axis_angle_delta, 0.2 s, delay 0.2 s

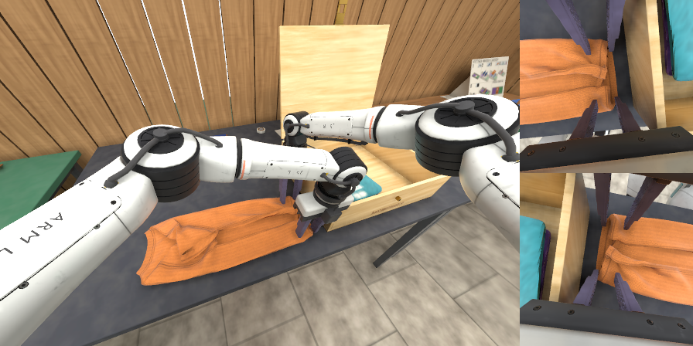R 543 -102 817, -18 0 -98, -32 95 6, 39. L 421 -140 817, 6 8 -100, 32 -95 -5, 41. Base. Head 0 42. Camera 153 0 1286, 74 0 -67, 0 -100 0

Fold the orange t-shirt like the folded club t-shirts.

right position: 0.0 -0.1 -0.2; rotation: -1.00 -0.07 -0.03 0.4; gripper: 3.5
left position: 0.1 0.0 -0.2; gripper: 3.5
base: 0.0 0.0 0.0
head: 0.1 0.0
